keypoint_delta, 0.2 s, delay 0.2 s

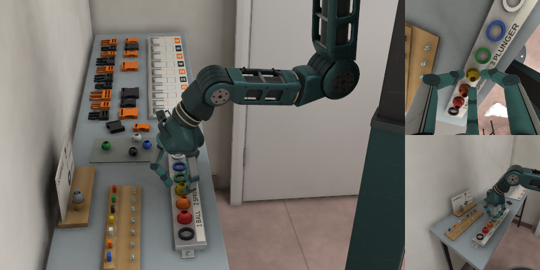R -46 694 971, 0 100 0, 100 0 0, 36, tips 0 -26 152, 23 13 153, -23 13 152. Base. Camera 738, 0 51 86, 100 0 0

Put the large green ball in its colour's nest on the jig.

R439485560497500508504500489t500500500i500500500m500500500 B500500500
